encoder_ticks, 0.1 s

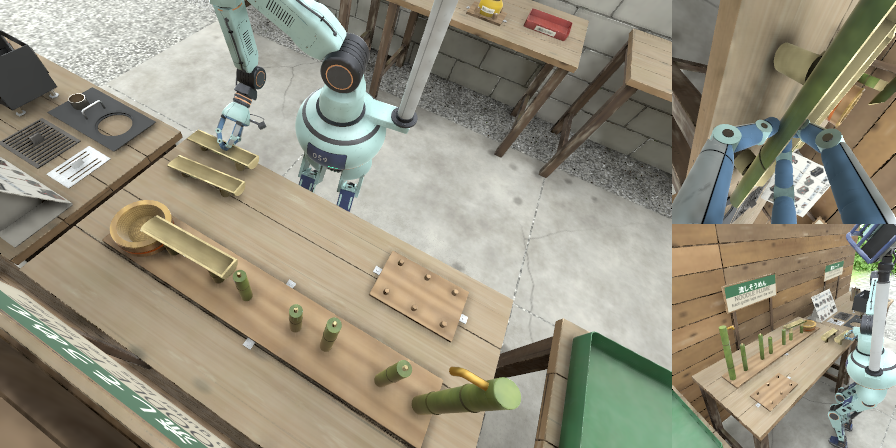R joints 87 51 135 -79 -59 3, 162 -334 59, 76 -7 -64, 62 -21 76, 0, tips 0 -13 146, 5 3 146, -5 3 146. Torso joints 277. Base. Camera 828 215 891, -53 -9 -84, -34 94 11
3041,2627,3584,1150,1381,2078,0,0,-13,146,5,3,146,-5,3,146,277,0,0,2048

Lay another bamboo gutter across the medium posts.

3027,2553,3615,1138,1388,2128,22,0,9,133,-21,-13,124,21,-12,124,277,0,0,2048
